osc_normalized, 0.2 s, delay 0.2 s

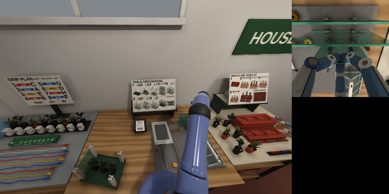R 576 -335 139, 0 0 -100, -51 -86 0, 2, tips 0 -9 146, 6 3 147, -10 6 147. Base. Camera 28 143 805, 81 -8 -58, -9 -100 0

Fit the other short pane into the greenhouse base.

[0.000, 0.000, 0.042, 0.000, 0.000, 0.000, 1.00, 0.000, 0.000, 0.000, 0.000, 0.000, 0.000, 0.000, 0.000, 0.000, 0.000, 0.000, 0.000]
